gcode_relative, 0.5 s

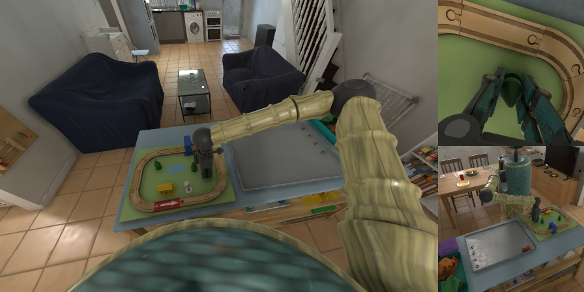R 519 102 44, 1 2 -100, -97 -25 -2, 28. Base. Camera 129 6 660, 68 6 -73, 9 -100 0

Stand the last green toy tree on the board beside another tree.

G91 G1 X0.2 Y0.0 Z0.5 A0.0 B0.5 C0.0 S43.7
